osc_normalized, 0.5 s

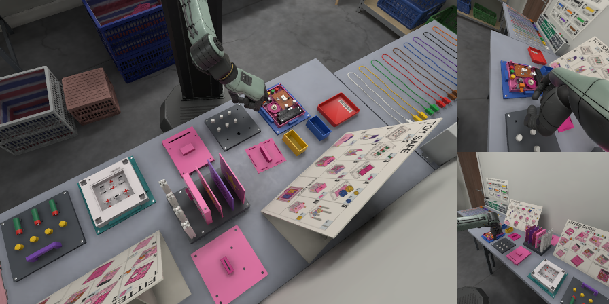R 455 176 61, -1 1 -100, 19 98 0, 6, tips 23 38 129, 24 74 131, 8 52 89, -13 48 80. Base. Camera 988 53 770, -45 5 -89, 9 100 1

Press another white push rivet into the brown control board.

[0.032, -0.357, -0.188, 0.006, -0.017, -0.049, 0.89, 0.000, 0.000, 0.000, 0.000, 0.000, 0.000, 0.000, 0.000, 0.000, 0.000, 0.000, 0.000, 0.000, 0.000, 0.000]
